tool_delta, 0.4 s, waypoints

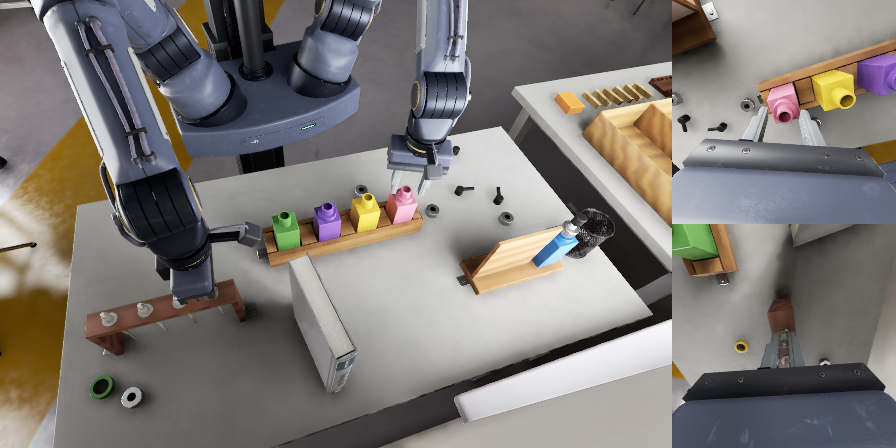R -178 554 241, 0 100 0, 25 0 -97, 11. L 178 564 475, 0 100 0, -100 0 9, 45. Base. Camera 693, 4 83 56, 100 -5 0

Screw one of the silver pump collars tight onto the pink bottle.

R502499410500500500496 L488420486500500479500 B500500500
